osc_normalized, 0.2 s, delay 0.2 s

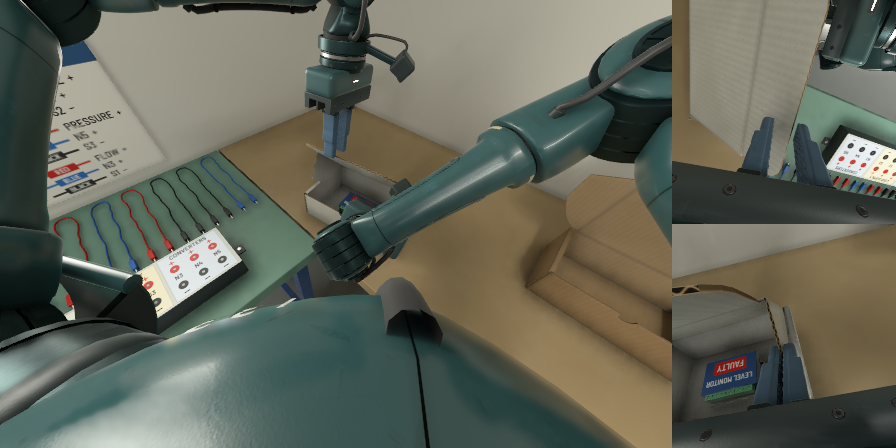R 418 -23 117, 81 -33 -48, -40 -92 -5, 2. L 449 105 231, -12 5 -99, -92 36 14, 22. Base. Head 14 52. Camera 102 18 459, 60 15 -78, 24 -97 0

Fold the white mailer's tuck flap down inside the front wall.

[0.000, 0.000, 0.000, 0.000, 0.000, 0.000, 0.95, -0.062, 0.029, -0.090, -0.084, -0.215, 0.001, 0.60, 0.000, 0.000, 0.000, 0.000, 0.000]
